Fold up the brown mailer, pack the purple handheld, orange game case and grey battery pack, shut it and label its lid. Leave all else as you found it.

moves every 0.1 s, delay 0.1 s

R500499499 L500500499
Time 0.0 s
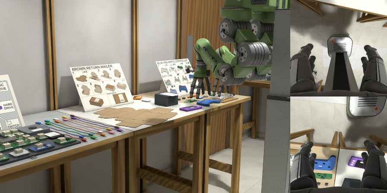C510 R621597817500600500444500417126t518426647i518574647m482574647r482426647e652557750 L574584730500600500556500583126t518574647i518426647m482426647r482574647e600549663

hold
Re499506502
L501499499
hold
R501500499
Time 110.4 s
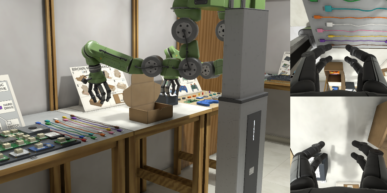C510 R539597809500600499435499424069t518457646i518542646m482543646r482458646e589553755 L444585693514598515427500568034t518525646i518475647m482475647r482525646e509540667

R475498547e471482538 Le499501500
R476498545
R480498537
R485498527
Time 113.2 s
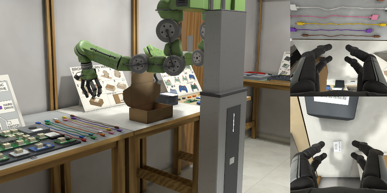C510 R508598871500600499436499423069t518457646i518542646m482543646r482458646e558543811 L429585728515598515427501568034t518525646i518475647m482475647r482525646e494540700

hold
hold
hold
hold
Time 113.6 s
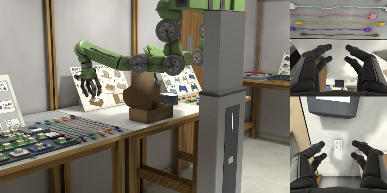C510 R508597871500600500436500423069t518457646i518542646m482543646r482458646e557543812 L429585728514598515427500568034t518525646i518475647m482475647r482525646e494540702

hold
hold
hold
hold
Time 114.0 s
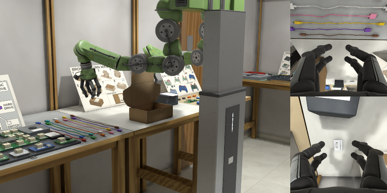C510 R507598872501600499436500423069t518457646i518542646m482543646r482458646e557543813 L428585729515598515427501568034t518525646i518475647m482475647r482525646e493540702

hold
R495504504
R489510510
R488517512
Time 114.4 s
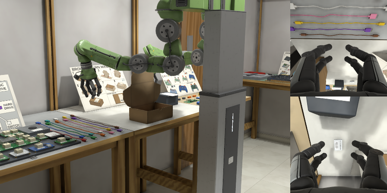C510 R507598872500600499436500423069t518457646i518542646m482543646r482458646e556543813 L429585728514598515427500568034t518525646i518475647m482475647r482525646e493540702

R490522509501500501500
R495522505
R499517501
R501509499
